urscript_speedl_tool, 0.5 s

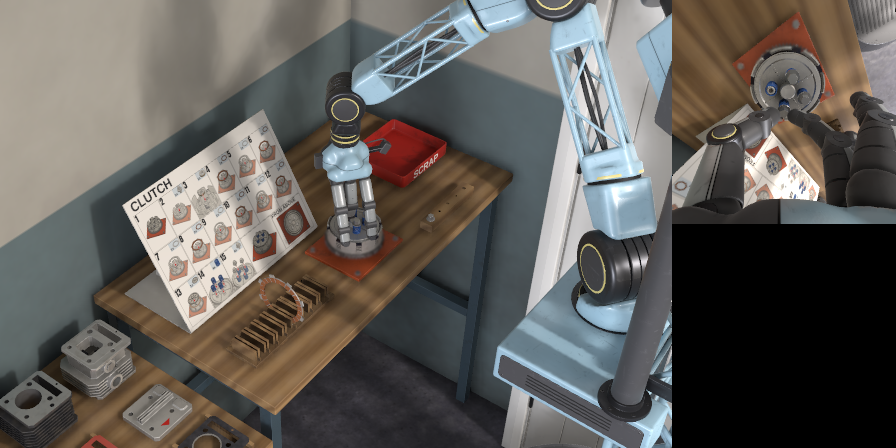R 28 1365 1669, 0 100 0, 31 0 -95, 9, tips 0 -17 176, 30 94 177, 0 15 179, -30 102 174. Base. Camera 1486, 1 65 76, 100 -1 0

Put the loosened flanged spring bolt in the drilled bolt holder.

speedl(in_tool([0.000, 0.001, 0.001, 0.00, 0.00, 1.80]), a=5)
rq_move(228)
set_thumb([0.000, -0.008, 0.000])
set_index([0.000, 0.034, -0.018])
set_middle([0.000, 0.007, 0.000])
set_ring([0.000, 0.026, -0.018])
set_base([0.000, 0.000, 0.000])
